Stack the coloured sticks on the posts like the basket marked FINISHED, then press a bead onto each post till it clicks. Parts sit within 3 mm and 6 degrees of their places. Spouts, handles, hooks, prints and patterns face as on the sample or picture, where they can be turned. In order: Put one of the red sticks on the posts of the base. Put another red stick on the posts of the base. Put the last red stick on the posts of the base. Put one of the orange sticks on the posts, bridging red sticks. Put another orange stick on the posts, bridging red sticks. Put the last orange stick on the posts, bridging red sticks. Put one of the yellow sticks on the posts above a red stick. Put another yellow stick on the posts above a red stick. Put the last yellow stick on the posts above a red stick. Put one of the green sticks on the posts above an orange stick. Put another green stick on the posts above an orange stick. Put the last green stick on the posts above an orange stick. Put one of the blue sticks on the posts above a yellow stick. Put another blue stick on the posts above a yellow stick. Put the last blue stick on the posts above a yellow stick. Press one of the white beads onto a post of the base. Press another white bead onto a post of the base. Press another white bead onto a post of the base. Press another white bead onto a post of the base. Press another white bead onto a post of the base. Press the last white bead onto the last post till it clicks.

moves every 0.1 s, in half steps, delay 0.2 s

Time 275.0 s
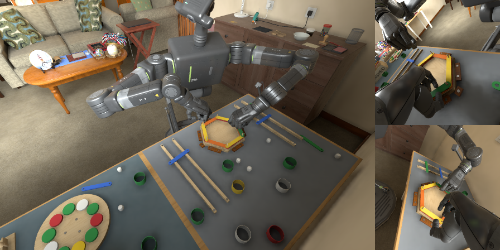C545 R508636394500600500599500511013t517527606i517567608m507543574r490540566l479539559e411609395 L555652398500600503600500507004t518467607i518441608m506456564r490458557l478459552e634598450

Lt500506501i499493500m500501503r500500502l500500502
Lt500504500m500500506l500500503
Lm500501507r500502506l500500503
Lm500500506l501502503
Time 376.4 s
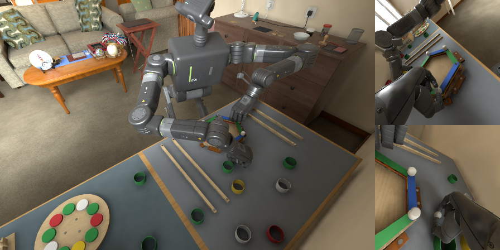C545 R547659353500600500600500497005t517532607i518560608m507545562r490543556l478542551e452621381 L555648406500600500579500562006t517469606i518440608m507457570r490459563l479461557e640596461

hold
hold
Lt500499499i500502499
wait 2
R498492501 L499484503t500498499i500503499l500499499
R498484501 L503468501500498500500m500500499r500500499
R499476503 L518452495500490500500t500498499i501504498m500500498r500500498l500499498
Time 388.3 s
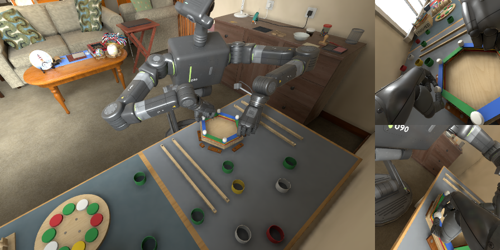C545 R515648408501600500582499558005t517532606i518560608m507544563r490542556l478541551e423622390 L556648383500600501556500583006t518469606i518439608m506456566r490458560l479459554e633594449

hold
R501496502m500501499r499502499
L498496501
R501494502 L500494500
R502494499500498500500 L501492502
R499492496500496500500 L503492501499496498500
R498494489500492500500 L503494501497492499500
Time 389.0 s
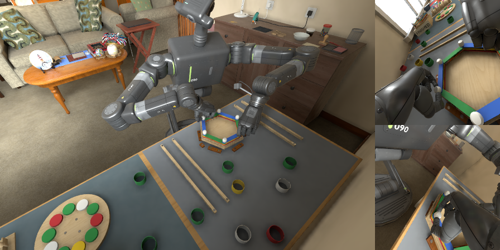C545 R515647408501600500582499558006t518532607i518560608m507545563r490543556l478542551e424622389 L556648383500600501556499583006t518469606i518439608m506456566r490458560l479459554e633594449

R497496485500490500500 L504496499500490500500i501504498
R498498482500488500500e507494496 L507498500500488500500t501498499r500500499
R499498484500490500500 L507498500500488500500
R498498487500492500500 L504498499500490500500t501497498i501505498m500500499r500499498l500500499
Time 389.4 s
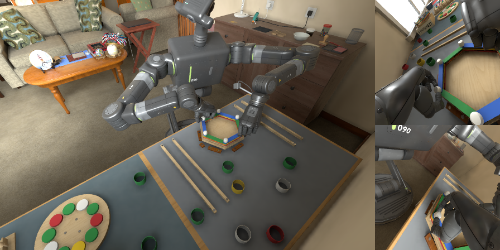C545 R515647405501600500578499562006t518532607i518560608m507545562r490543556l478542551e424621389 L556647383500600500552500585006t518469606i518439608m506456566r490458560l479459554e633593449

R500498493 L503500501t500496498i501506498m500500498l500500498
R501500497 Lr500499498
R501502502498498501500 L499502503t500496498i501506497m500499498r500499498l500499499
R499506503 L499504503t500495497i501507496l500499499
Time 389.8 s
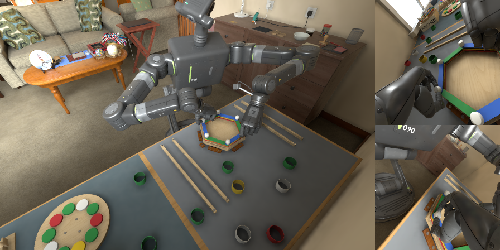C545 R515647402501600501575499566006t518532607i518560608m507545562r490543556l478542551e425621389 L558647382500600500548499588006t518468607i518440609m506456564r490458557l478459552e634594449

R499506503 L499506503
R499506503 L499506503
R501506502 L498504501
R501506502 L498504501
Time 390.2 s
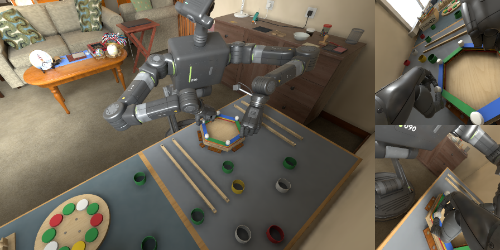C545 R515649403500600500575500566006t518532607i518560608m507545562r490543556l478542551e425622389 L557649383500600501548499588006t517468606i518440608m506455563r490457556l478458551e634594449

L499504503
R499500503 L499502503
R499500503
hold
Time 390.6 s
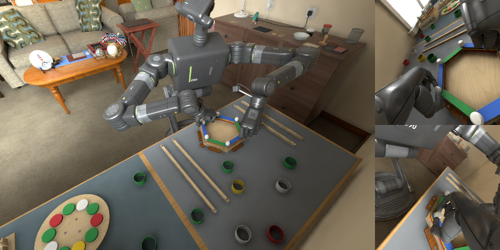C545 R515650403500600500575500566006t518532607i518560608m507545562r490543556l478542551e425622389 L557650382500600500548500588006t517468606i518439608m506455563r490457556l478458551e634595449

hold
Rt500503498i501496498 L499502503t501498499i501504499
Rt500500501i500499500 Lt500500501i500501500
Rt500499500i500501500 Lt500501500i500499500
Rt500498500i500502500 Lt500502500i500498500
Rt500497500i500502500 Lt500503500i500498500
Rt500497500i500503500 Lt500503500i500498500
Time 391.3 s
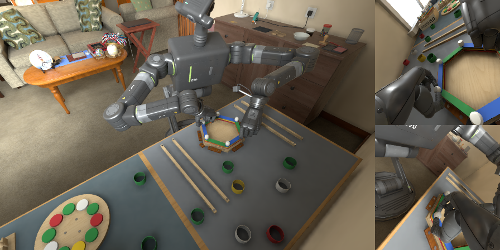C545 R515650403500600500575500566007t518531607i518561608m507545562r490543556l478542551e425622389 L557650383500600500548500588007t517469607i518438608m506455563r490457556l478458551e634595449

Rt499493501i499508500m500499504r500498504l500499503 Lt499507500i499493499m500501504r500502503l501502502
Rt499495500i499507499m500498507 Lt500504500m500500506r500503504l500501503
Rm500498507r500498507l501498506 Li499496500m500500506r500502506l501502506
Rt500500499m500500506r500500504 Lm500500505r500500504l500500504
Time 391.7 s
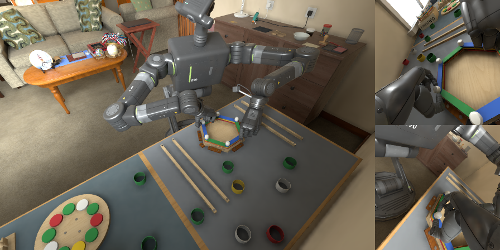C545 R515650403500600500575500566016t517525607i517567608m507544565r490542558l478541552e425622389 L557650383500600501548499588016t517475606i517433608m506455566r490458558l478459552e634595449

Rm500500505r500500504l500500503 Lm500501504r500500502l500500502
Rl500500502 Lm500501504r500500502l500500502
Rr500500502 Lr500500502
Lr500500502
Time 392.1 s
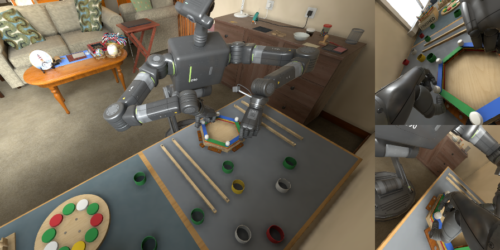C545 R515650403500600500575500566018t517524606i517570608m507543574r490541564l478539558e425622389 L557650383500600500548499588017t517475607i517431608m506456573r490460563l478460558e634595449

Rr500499501l501500501 Lr500500502l501500501
Rr500499501 L499496503
R500486500 L499484503l500501501
R501472502 L501470502l500501501e499482503
R507456507500502500500 L501456502e498474504
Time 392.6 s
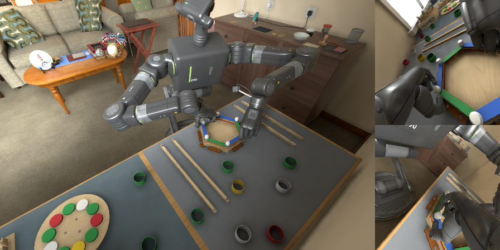C545 R515650403500600500575500566018t517524606i517570608m507543574r490540566l479539559e425622389 L557650383500600501548499588017t517475607i517431608m506456574r490460566l479461559e634595449

R517452515t500503500i500497500 L506446501e500472507
R535460527500504500500t501505500i501495500 L522436505e510474522
R551474538500506500500 L545430506e519480536
R560488544500506500500i500495500 L568432508500498500500e527484552
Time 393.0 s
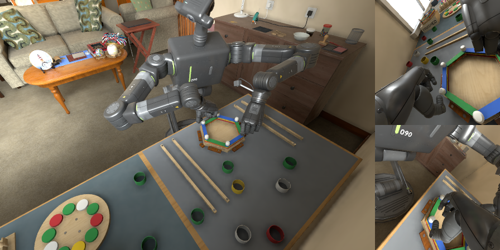C545 R518642405500600500576500565014t517526606i517567608m507543574r490540566l479539559e429618386 L559640383500600500548499588017t517475607i517431608m506456574r490460566l479461560e634590451

R563496545500506500500t500502500i500495500 L580442512500498500500e529490558
R556504542499506498500i501495500 L585454513
R549512537499506498500t500503500i501495500 L588464514500498500500
R533514524t500503500i501495500 L579474510
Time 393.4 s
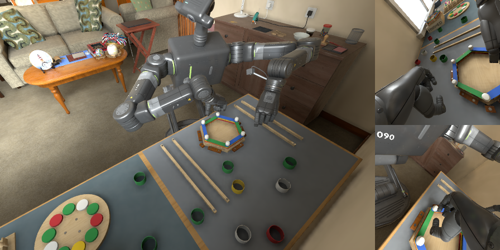C545 R529641413500600500578500562007t518530607i518561608m507543574r490540566l479539559e441617383 L573629385500600500547500588017t517475607i517430608m506456574r490460566l479461560e639587462

R518514512t500504500i500495500 L563482509
R505510504t500504500i500495500 L542490506
R499508503t500504500i500495500 L525494505
R497506502t500503500
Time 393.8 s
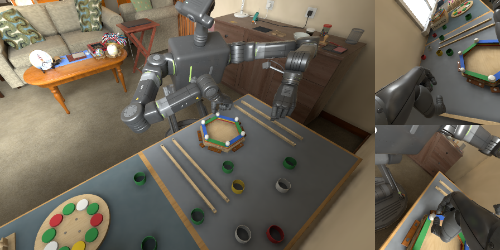C545 R534644416500600500579500561000t518534607i519555608m507543574r490540566l479539559e445619382 L586626386500600500546500589017t517475607i517431608m506456574r490460566l479461560e643590470

R497504502t500503500 L501498502
R498502501t500503500
R498502501t500504500i500499500
Rt500505500
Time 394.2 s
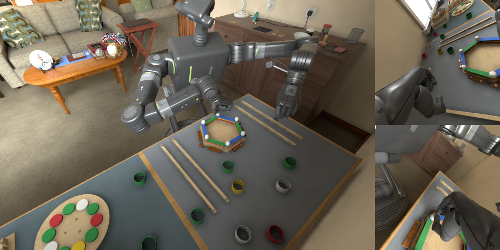C545 R534645416501600500579500561000t518538607i519552608m507543574r490540566l479539559e445619382 L588625386500600500546500589017t517475607i517430608m506456574r490460566l479461560e643590471

Rt500501499i500498499
Rt500502498i501496498m500500498r500500499l500500499
Rm500500497r500500497l500500498
Rm500500497l500500497
Rm500500497r500500497
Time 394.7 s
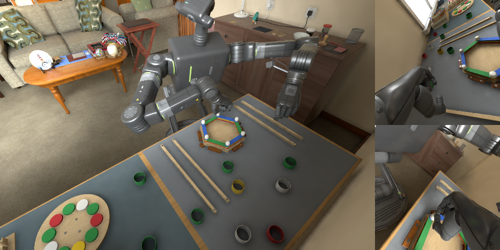C545 R534645416501600500579500561000t517540607i519551608m507543572r490540564l479539558e445620382 L588626386500600500546500589017t517475607i517430608m506456574r490460566l479461560e643590471

Rr500501498l500501498
R496498501r500501498 L497498502
Rm500501499
hold
Ri500498499
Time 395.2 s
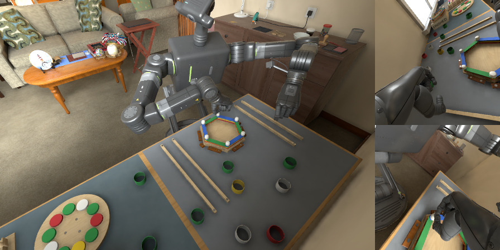C545 R534645416501600500579500561000t517539607i520551608m507544569r490541561l478540555e445620382 L588626386500600500546500589017t517475607i517430608m506456574r490460566l479461560e643590471

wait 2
R498500501
Ri500499498
R498502501
R498504501
R498508501
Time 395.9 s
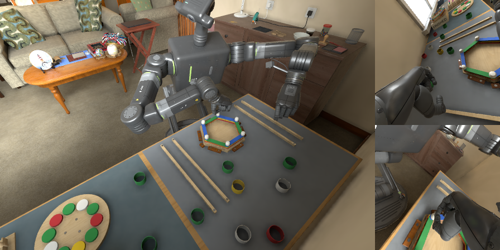C545 R534646416501600500579500561000t517540606i519551607m507544568r490541561l478540555e444620382 L588626386500600500546500589017t517475607i517430608m506456574r490460566l479461560e643590471

R497510502t500501499
R497514502t501502499i501497499l501500500
R497520502t501505498i501495498m500500499r500501499l501500499 L497498499
R498526501501500502500t501506498i501494498m500500497r500501498l500501498
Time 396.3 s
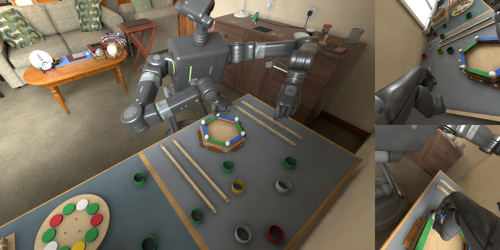C545 R534646416501600500579500561000t517540605i519551606m507544568r490541561l478540555e444621382 L588626387500600500546500589017t517475607i517430608m506456574r490460566l479461560e643590471

R497528499r500501497
R497528502m500500497l500501498
Rm500500497r500501497l500501498
R496526501m500501498
